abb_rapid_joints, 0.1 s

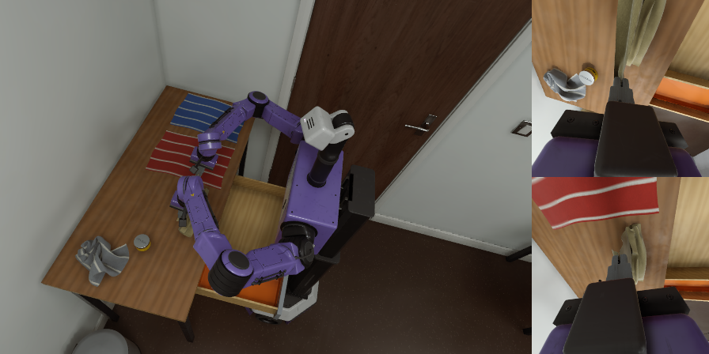R joints 91 29 100 104 41 121 -57, 489 -48 290, 21 0 -98, -98 0 -21, 2. L joints 138 39 49 114 -49 -77 -8, 488 155 290, 21 0 -98, -98 1 -21, 2. Torso joints 725. Base. Camera 215 655 1365, 1 -58 -82, -97 -21 14
T_ROB_R: MoveAbsJ [91.5,28.6,100.4,104.3,41.0,120.6,-56.7], vmax, fine, tool0;
T_ROB_R: g_MoveTo 2.2;
T_ROB_L: MoveAbsJ [137.9,39.0,49.2,114.2,-48.5,-76.9,-7.8], vmax, fine, tool0;
T_ROB_L: g_MoveTo 2.0;
Set_torso [725.3];
Set_base [0.0,0.0,0.0];

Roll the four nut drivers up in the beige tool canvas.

T_ROB_R: MoveAbsJ [91.1,29.6,100.5,107.6,40.5,120.7,-54.6], vmax, fine, tool0;
T_ROB_R: g_MoveTo 0.0;
T_ROB_L: MoveAbsJ [139.5,39.9,48.5,117.5,-49.9,-76.0,-5.9], vmax, fine, tool0;
T_ROB_L: g_MoveTo 0.6;
Set_base [-0.2,0.0,0.0];
